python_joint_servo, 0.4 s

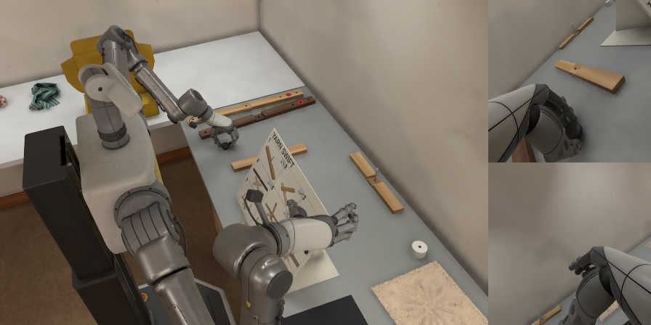R joints 12 62 55 129 -96 91 -93, 423 -369 456, 53 73 -43, 81 -59 0, 104, tips 9 -10 133, 25 112 135, 7 113 135, -11 113 131. L joints 14 99 -64 135 4 -28 79, 416 387 22, 0 0 -100, -95 31 0, 27, tips 15 -28 134, 26 -72 136, 7 -70 135, -11 -47 60. Torso joints 691. Base. Camera 122 -864 1125, 20 70 -69, 94 -33 -6
right.servo_j([0.207, 1.083, 0.956, 2.260, -1.667, 1.587, -1.628])
right.gripper.move(0.104)
right.move_thumb(0.009, -0.010, 0.133)
right.move_index(0.025, 0.112, 0.135)
right.move_middle(0.007, 0.113, 0.135)
right.move_ring(-0.011, 0.113, 0.131)
left.servo_j([0.236, 1.732, -1.112, 2.353, 0.076, -0.485, 1.385])
left.gripper.move(0.027)
left.move_thumb(0.015, -0.028, 0.134)
left.move_index(0.026, -0.072, 0.136)
left.move_middle(0.007, -0.070, 0.135)
left.move_ring(-0.011, -0.047, 0.060)
torso.move(0.691)
base.move(0.000, 0.000, 0.000)

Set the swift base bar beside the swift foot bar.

left.servo_j([0.237, 1.732, -1.113, 2.353, 0.077, -0.485, 1.384])
left.gripper.move(0.044)
left.move_thumb(0.014, -0.022, 0.134)
left.move_index(0.025, -0.081, 0.135)
left.move_middle(0.006, -0.079, 0.135)
left.move_ring(-0.011, -0.044, 0.067)
